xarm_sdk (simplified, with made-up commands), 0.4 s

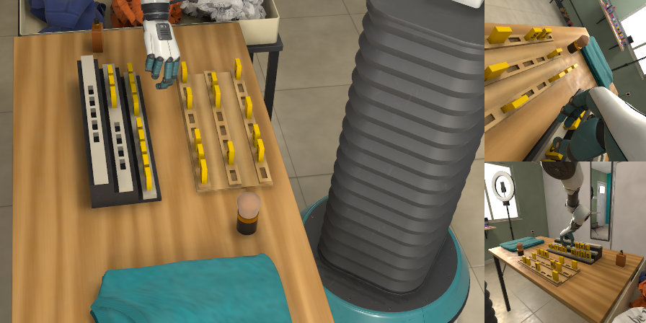R 322 -544 109, 23 -14 -96, 54 84 1, 21, tips 15 28 125, 24 65 125, 7 65 126, -10 40 66, -21 39 60. Base. Camera 1541 267 1322, -64 -30 -71, -48 87 6
arm.set_servo_cartesian([321.7, -544.0, 109.5, 179.6, 15.4, 147.3])
arm.set_gripper_position(190)
arm.move_thumb(14.9, 28.5, 124.6)
arm.move_index(24.1, 65.0, 125.5)
arm.move_middle(6.7, 64.8, 125.8)
arm.move_ring(-10.1, 40.3, 66.2)
arm.move_little(-21.2, 39.0, 59.7)
base.move(0.0, 0.0, 0.0)

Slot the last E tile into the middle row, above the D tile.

arm.set_servo_cartesian([287.3, -509.7, 91.9, 179.9, 14.9, 195.0])
arm.set_gripper_position(191)
arm.move_thumb(14.7, 28.3, 124.6)
arm.move_index(24.0, 65.1, 125.5)
arm.move_ring(-10.2, 40.4, 66.2)
arm.move_little(-20.9, 38.9, 59.8)
